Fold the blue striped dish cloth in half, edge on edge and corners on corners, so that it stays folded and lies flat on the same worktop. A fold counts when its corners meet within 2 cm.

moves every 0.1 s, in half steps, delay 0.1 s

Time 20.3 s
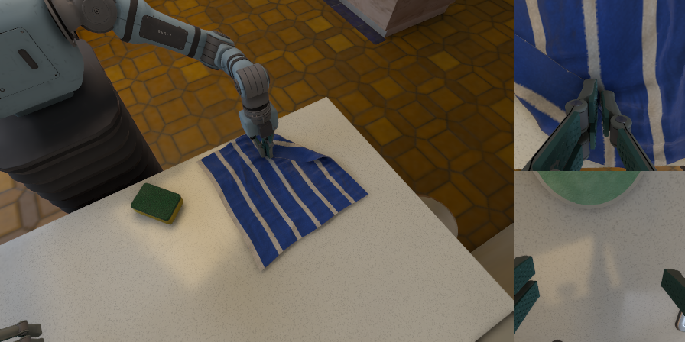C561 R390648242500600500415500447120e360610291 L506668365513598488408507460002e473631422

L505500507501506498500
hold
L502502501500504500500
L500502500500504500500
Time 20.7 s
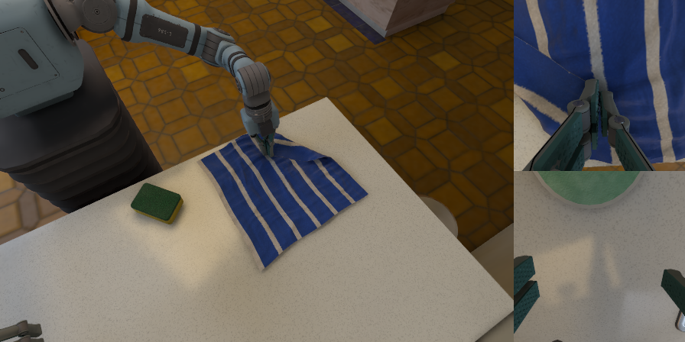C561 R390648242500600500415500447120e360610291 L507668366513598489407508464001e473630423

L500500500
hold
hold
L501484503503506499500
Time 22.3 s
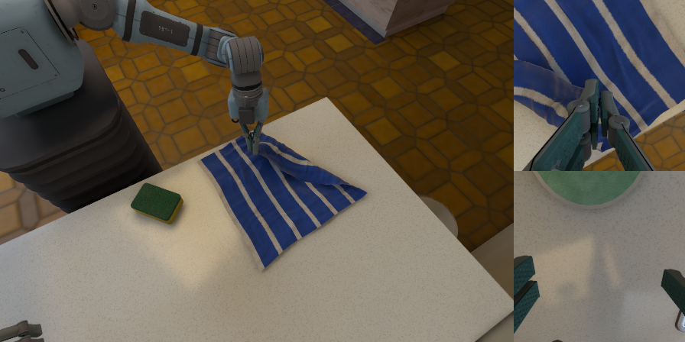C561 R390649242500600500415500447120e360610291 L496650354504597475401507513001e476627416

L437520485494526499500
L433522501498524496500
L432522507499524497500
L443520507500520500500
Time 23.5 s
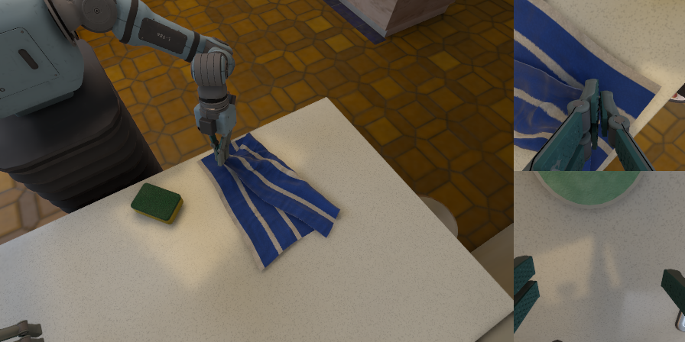C561 R390648242500600500415500447120e360610291 L477657353500596473408510537001e471635418

L480514491496500502500
L474516490
L473518487498502503500
L473518487498500503500
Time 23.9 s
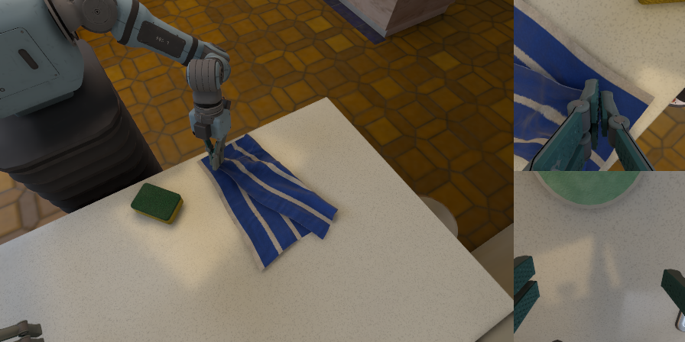C561 R390648242500600500415500447120e360610291 L473660351499596471407510536001e469638418

L480514491498500503500
L485508494
L492504498
hold
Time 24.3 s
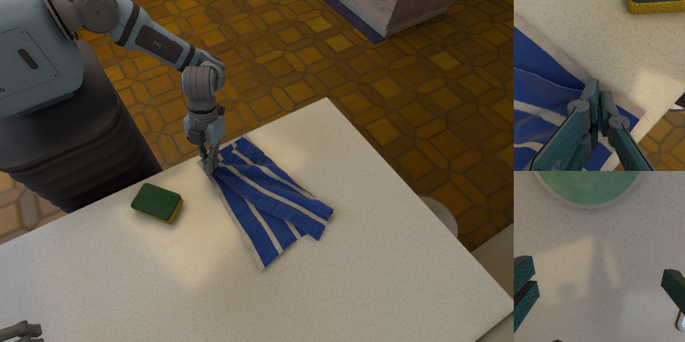C561 R390648242500600500415500447120e360610291 L469663349497595470407508536001e465642415

hold
hold
L500504500
L500508500
L500514500
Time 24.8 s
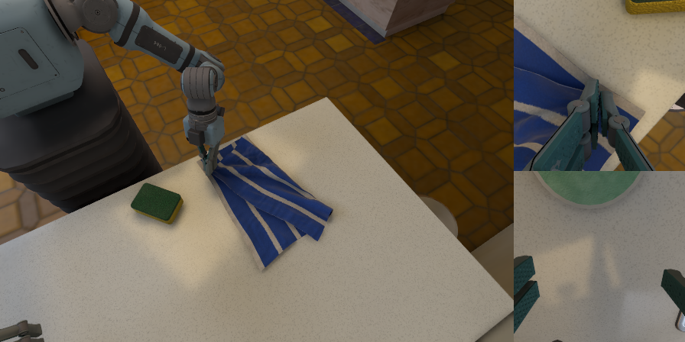C561 R390648242500600500415500447120e360610291 L469663349497595470407508536001e464643415

L500516500
L499514502
L499508502498500499515
L498502499498502499500
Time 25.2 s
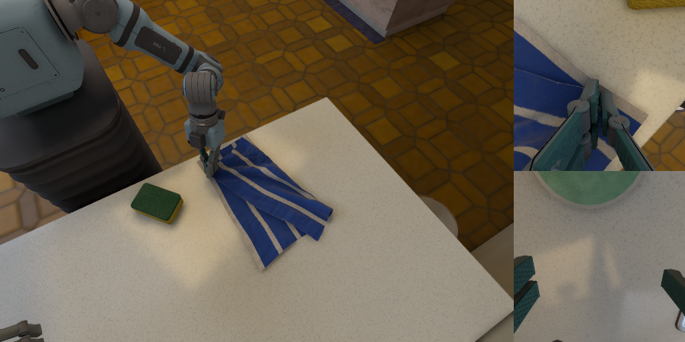C561 R390648242500600500415500447120e360610291 L469666349497595470407509536005e463644417

L500498500498504499533
L500494500500502500500
L499492502502498501500
hold
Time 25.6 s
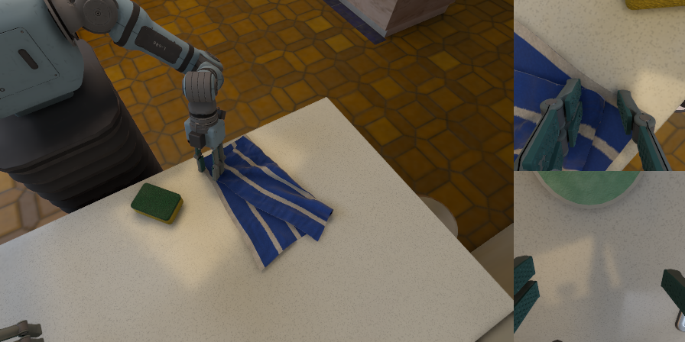C561 R390648242500600500415500447120e360610291 L469666349497595470408509537038e463644416

hold
hold
L506484497498496499506
L513468494498494499512
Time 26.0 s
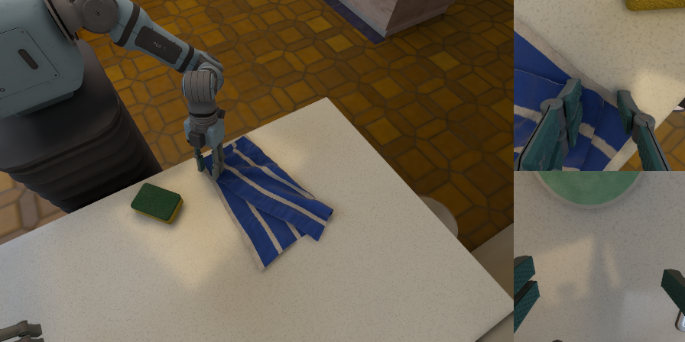C561 R390648242500600500415500447120e360610291 L469664349497595469407509536039e464643416

L524462486497488498500
L535466479495482497500
L552476470493476496500
L563486462491470495500
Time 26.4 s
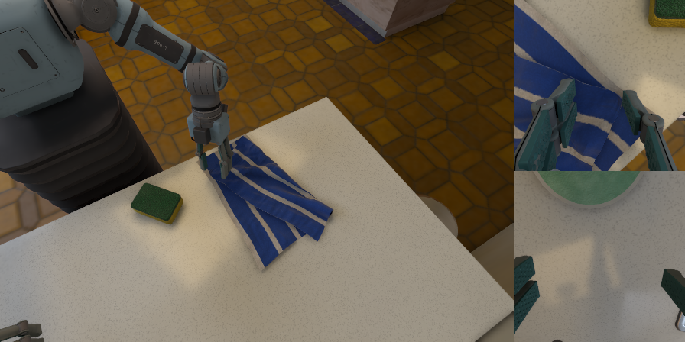C561 R390648242500600500415500447120e360610291 L476657345502594466404511525050e467640411

L572492458491466495500
L573494457490466494500
L575494458491466492500
L574494459491466492500
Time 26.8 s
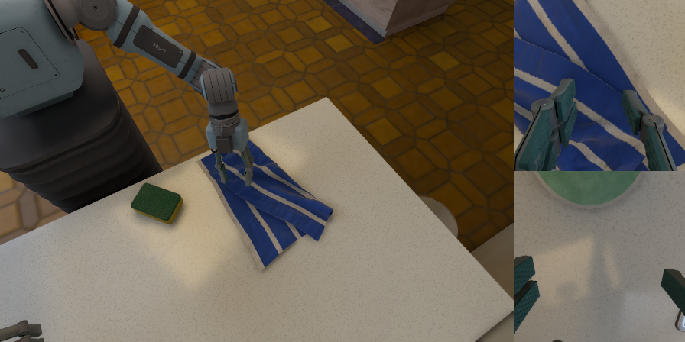C561 R390648242500600500415500447120e360610291 L490656337511592463401513504050e467640404

L571494460491466492500
L572496458492464491500
L572494458492464491500
L574494459490464490500
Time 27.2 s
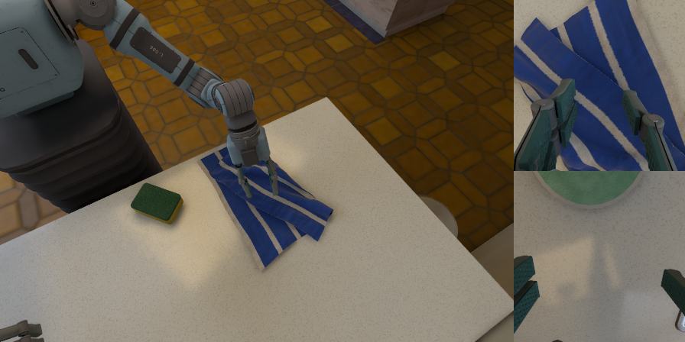C561 R390648242500600500415500447120e360610291 L507655327525589462404517476050e467638391

L571494460490466490500
L571494460492466491503
L571494460491466492500
L567494462491468492500
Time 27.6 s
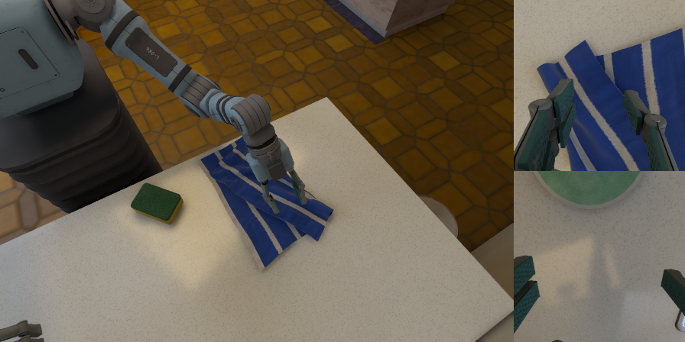C561 R390648242500600500415500447120e360610291 L522654319537586465413518453053e466633380

L556496470493474492500
L540496479493480492500
L520496489
L506498497498496496500
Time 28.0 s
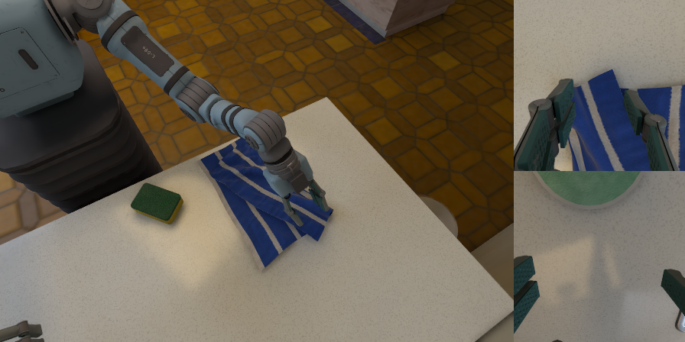C561 R390649242500600500415500447120e360610291 L530653314544583467422518441053e466628373

hold
hold
L506512494500500500493
L514524487502500501483
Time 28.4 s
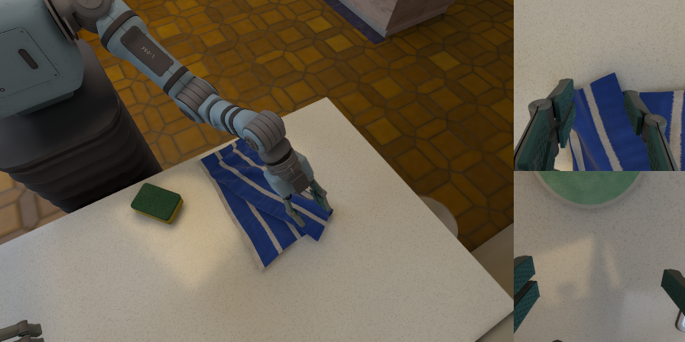C561 R390648242500600500415500447120e360610291 L531654314545583467422519440049e466628373

L520534481502502501500
L522540478502502501497
L520540481
L514532487501502498500
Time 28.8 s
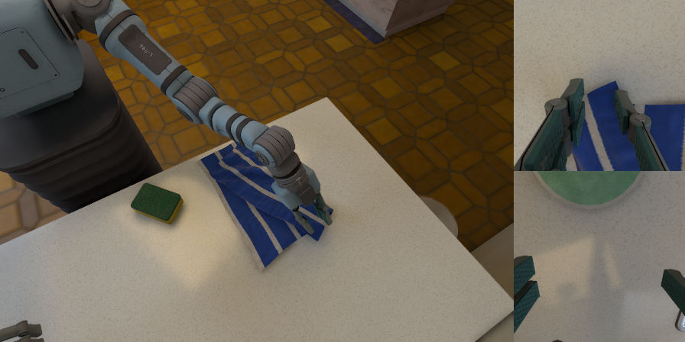C561 R390648242500600500415500448120e360610291 L535662309543584468421518441032e467623368

L508524493
L505520496
L504516498
L502510497
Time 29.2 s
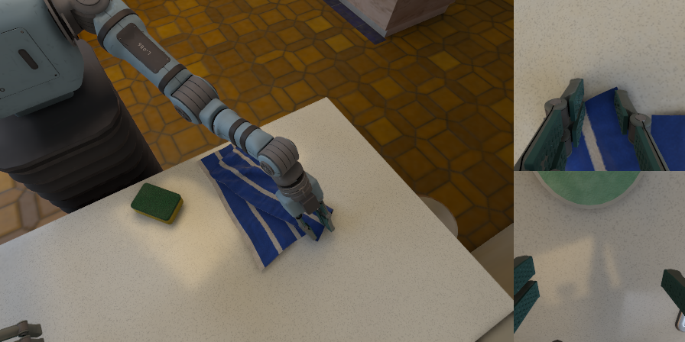C561 R390648242500600500415500447120e360610291 L537667308544584468421519442032e467621367

L501504498
hold
hold
L502504501503504499490
L503504502506510497490
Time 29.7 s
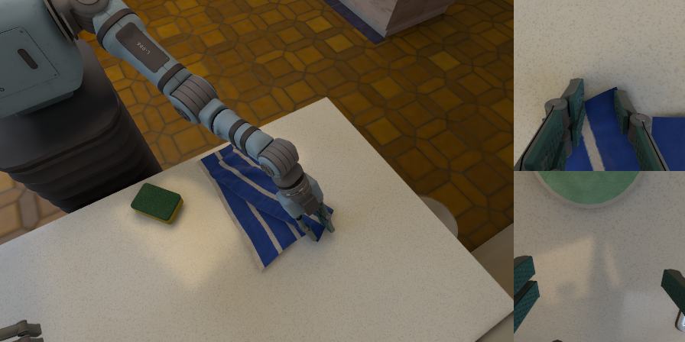C561 R390648242500600500415500447120e360610291 L537667308544584467421519442032e467621367

L504504505508514493490
L504504505511516493490
L504504505512518491490
L503504502514520492490
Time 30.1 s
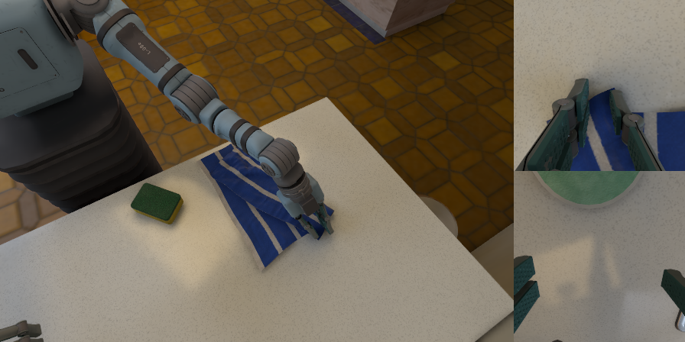C561 R390648242500600500415500448120e360610291 L537667309544584468416526452014e467621367

L503502502510516494495
L505502503506510497495
L507502504504506498500
L505502503504504498500
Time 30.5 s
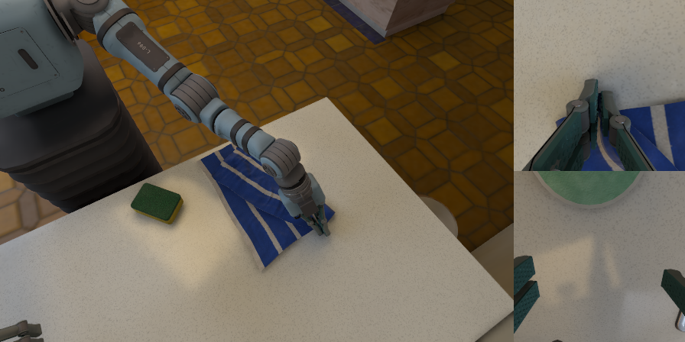C561 R390648242500600500415500447120e360610291 L539667309545584469413533463002e467619366

L503502502501504498500
L504502500501504498500
hold
hold
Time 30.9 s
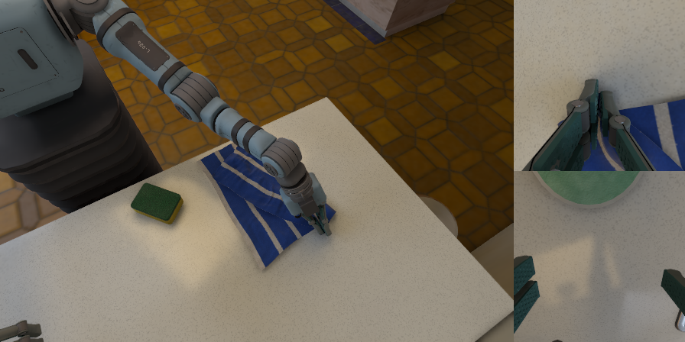C561 R390648242500600500415500447120e360610291 L539667309545584469413534465002e468619366

hold
L493488496502502501500
L486476492502506501500
L476466486501508503500
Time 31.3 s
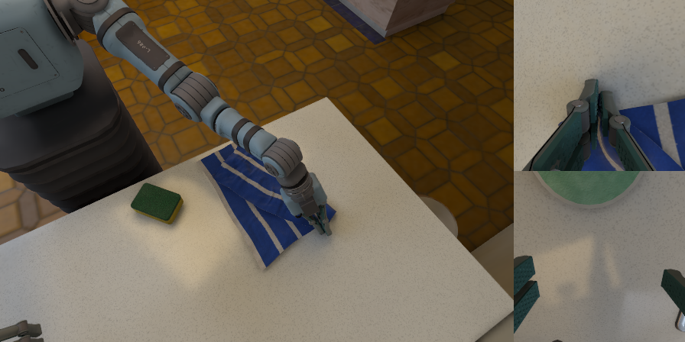C561 R390648242500600500415500447120e360610291 L539667309545584469412534466002e467619366

L467464481501510505500
L459472474501514505500
L452482471501516505500
L449492469503518506500
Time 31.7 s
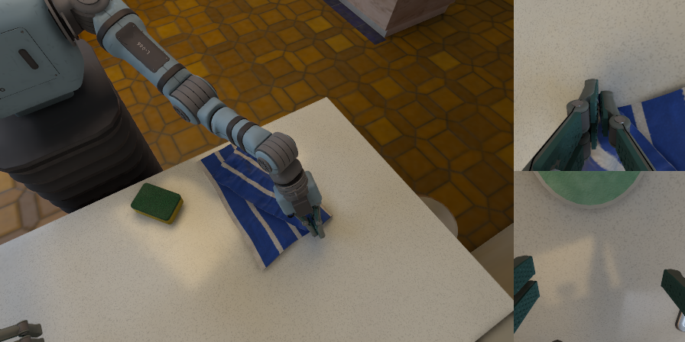C561 R390648242500600500415500447120e360610291 L533660305540585467409532473002e466620365

L445496467503520506500
L445496467503520506500
L449496469502518508500
L458494473503514506500
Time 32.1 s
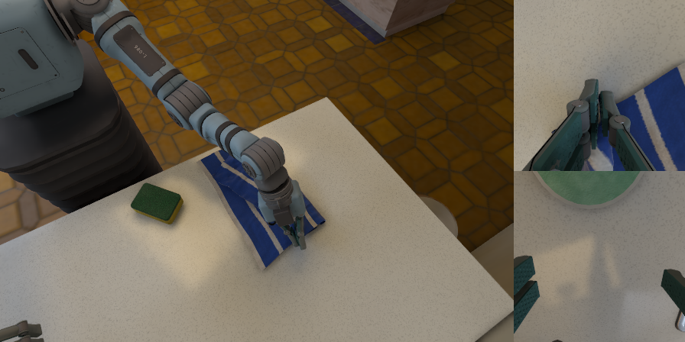C561 R390648242500600500415500448120e360610291 L521659298531588463405529488002e462621362

L469496482501510505500
L484498491501506503500
L495500497
hold
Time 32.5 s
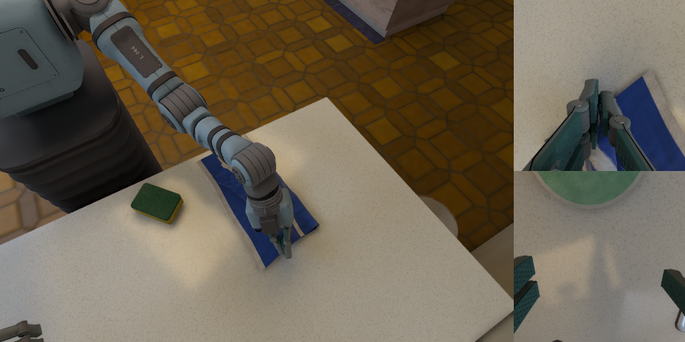C561 R390648242500600500415500447120e360610291 L515658295527589463404526494002e461621360

hold
hold
hold
L491502492499502502500
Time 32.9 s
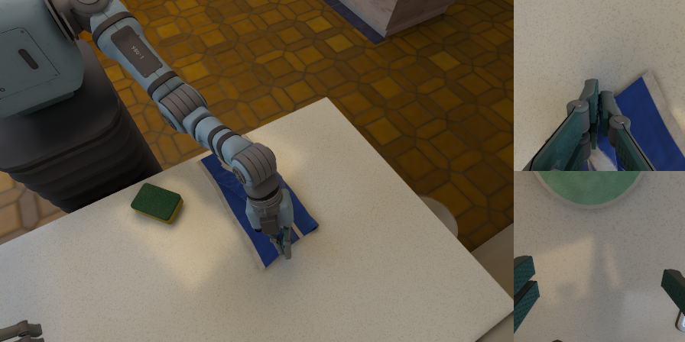C561 R390648242500600500415500447120e360610291 L515658295526589463404526494002e461621360

L481506485499504502500
L473510478501504503500
L471514474501506503500
L471514474501506503500
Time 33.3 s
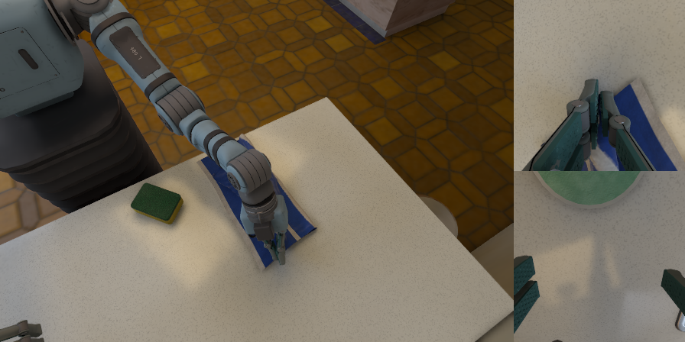C561 R390648242500600500415500448120e360610291 L511660291524589462403524497002e459620358

L474516476
L485520487502502501500
L494522494
L503520502
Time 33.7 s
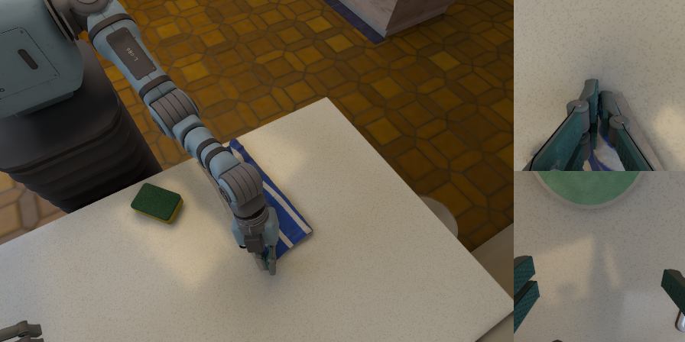C561 R390648242500600500415500447120e360610291 L507664287522590462403524499002e457620356

L510518506
L509512508
L508506507
hold
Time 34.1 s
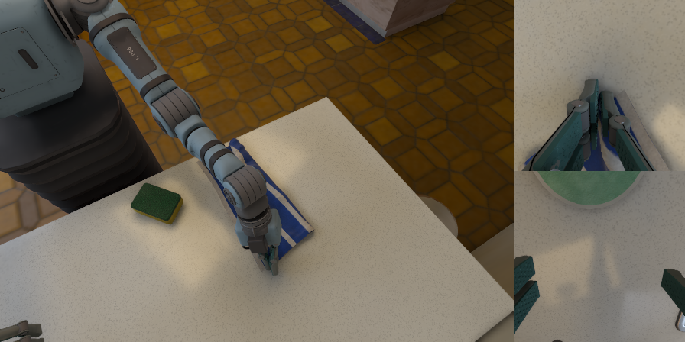C561 R390648242500600500415500447120e360610291 L509667288522590462403523499002e458620356

L502502501
hold
hold
L497502501500504500506
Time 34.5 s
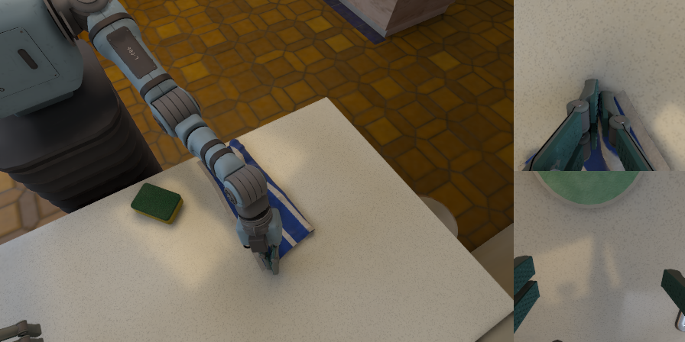C561 R390648242500600500415500447120e360610291 L509667288522590462403524499002e458619356

L493502501500506500513
L493502501499496502500
L494502499497486505500
L496502500497488505500
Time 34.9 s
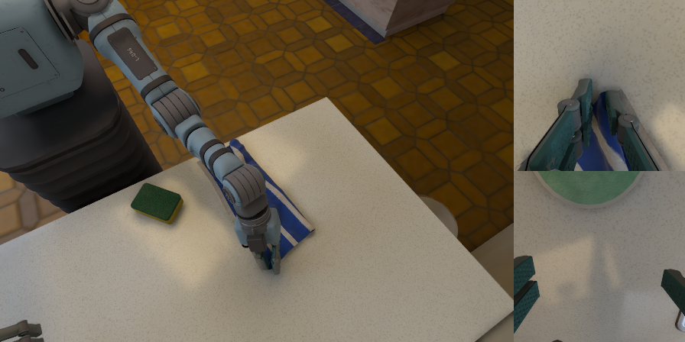C561 R390648242500600500415500447120e360610291 L508667289522590462403522496015e457621357

L497502501498494503500
L498502499
hold
hold
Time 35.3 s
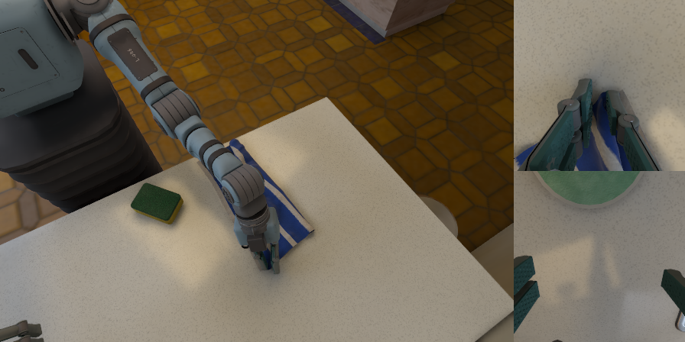C561 R390648242500600500415500447120e360610291 L508667288522590462402521493015e457622357

L498502499497490505508
L497502498495480509516
L495502497495478509500
L493504496497482510508
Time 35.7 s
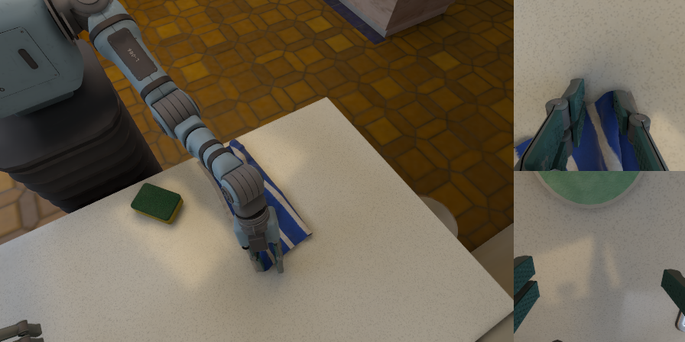C561 R390648242500600500415500447120e360610291 L507667288522590462403516483030e457622357

L493502496496484507500
L493502496497488505500
L495502497498492503500
hold
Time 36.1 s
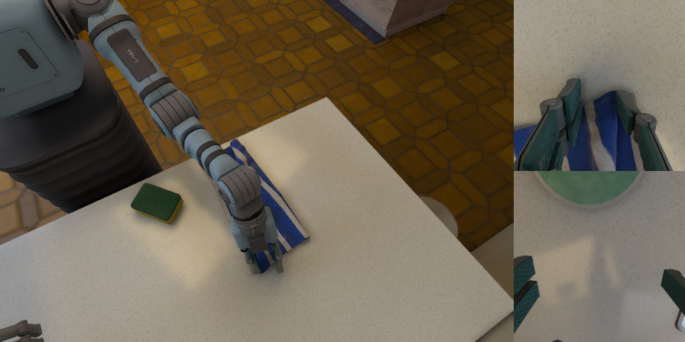C561 R390648242500600500415500448120e360610291 L506667288521590462404512474038e456622356

hold
hold
L501488498500500500505
L500476500500500500511
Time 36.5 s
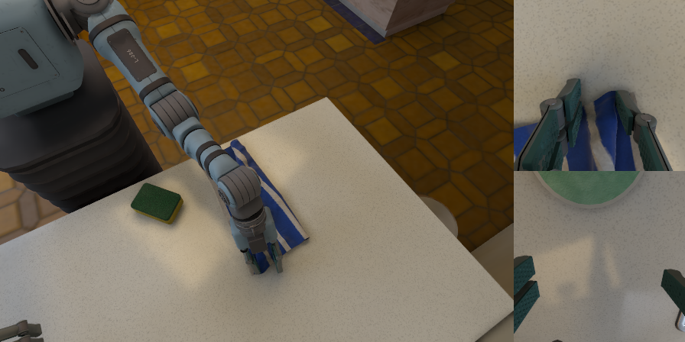C561 R390648242500600500415500448120e360610291 L506666288521590462404511474039e456622356

L496462507501502503500
L488456516501504507507
L472454533500506516500
L459456548498508524503
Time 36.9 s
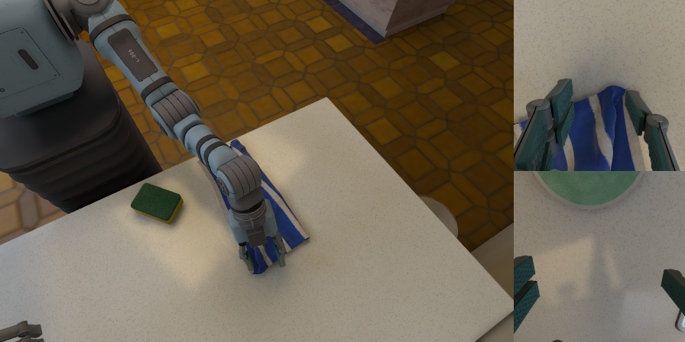C561 R390649242500600500415500447120e360610291 L503658291516591461403506476055e458623358

L456458558499510530500
L456462558501510531500
L462468547501510526500
L470478533500508521500
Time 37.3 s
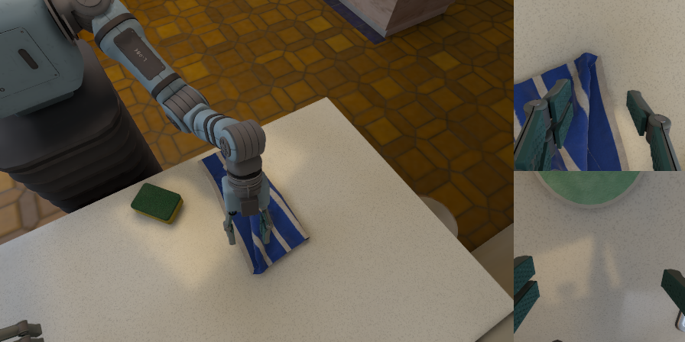C561 R390648242500600500415500447120e360610290 L494650302497592460402489481058e462626365

L482488520
hold
hold
hold
